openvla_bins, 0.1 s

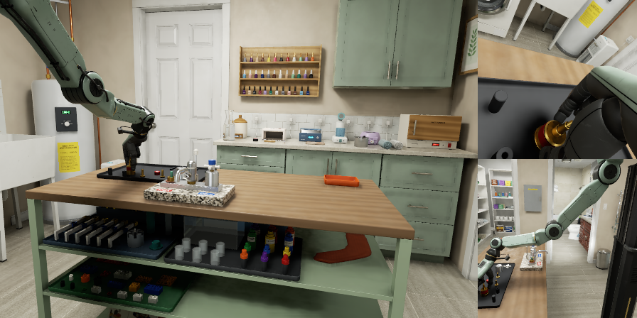R -495 31 1411, -3 99 17, -61 -15 78, 23, tips 20 28 148, 20 86 150, 8 53 77, -13 52 69. Base. Camera 1143, 2 -99 -17

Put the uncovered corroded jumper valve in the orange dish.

128 122 127 128 126 128 60 128 128 128 128 128 128 128 128 129 128 128 129 128 128 128
